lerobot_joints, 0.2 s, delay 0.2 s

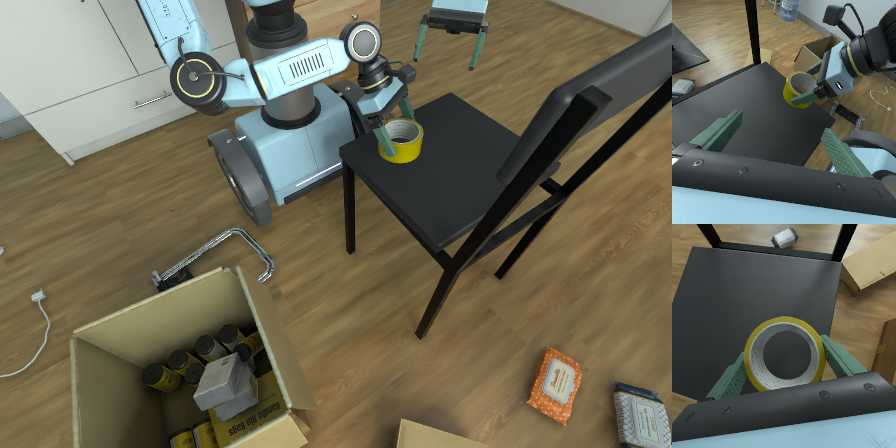R joints 48 12 -71 96 -154 80 49, 471 42 556, 47 21 -86, 41 -91 0, 93. L joints 115 67 -148 125 -128 5 26, 408 204 646, 45 -65 -62, -82 -58 0, 110. Torso joints 10. Camera 892 -386 1059, -50 29 -81, 56 83 -5
{"right_j1.pos": 47.8, "right_j2.pos": 11.9, "right_j3.pos": -70.8, "right_j4.pos": 95.9, "right_j5.pos": -153.9, "right_j6.pos": 79.9, "right_j7.pos": 48.5, "right_grip.pos": 84, "left_j1.pos": 114.7, "left_j2.pos": 66.9, "left_j3.pos": -147.5, "left_j4.pos": 125.3, "left_j5.pos": -127.7, "left_j6.pos": 5.0, "left_j7.pos": 26.2, "left_grip.pos": 100, "t1.pos": 9.5}

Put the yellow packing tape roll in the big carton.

{"right_j1.pos": 45.3, "right_j2.pos": 22.6, "right_j3.pos": -66.4, "right_j4.pos": 105.0, "right_j5.pos": -154.3, "right_j6.pos": 84.3, "right_j7.pos": 54.5, "right_grip.pos": 81, "left_j1.pos": 114.7, "left_j2.pos": 66.9, "left_j3.pos": -147.5, "left_j4.pos": 125.3, "left_j5.pos": -127.7, "left_j6.pos": 5.0, "left_j7.pos": 26.2, "left_grip.pos": 100, "t1.pos": 9.5}
